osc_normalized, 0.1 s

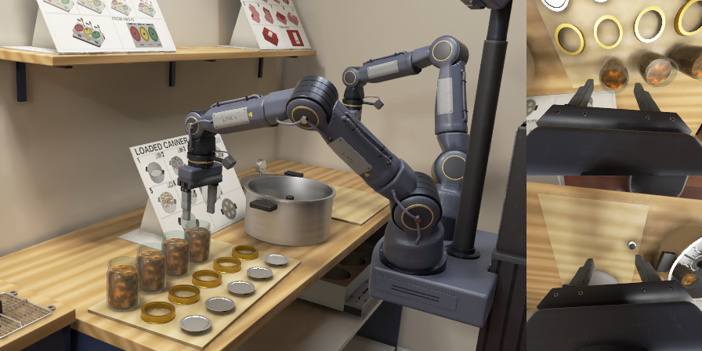R 431 -338 232, 0 0 -100, -17 99 0, 76. L 559 334 140, 0 0 -100, 18 98 0, 74. Base. Camera -241 1505 613, 46 -85 -25, -87 -49 7

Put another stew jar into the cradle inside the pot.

[0.000, 0.000, 0.000, 0.000, 0.000, 0.000, -0.37, 0.002, -0.004, -0.049, 0.000, 0.000, 0.000, -0.35, 0.000, 0.000, 0.000]
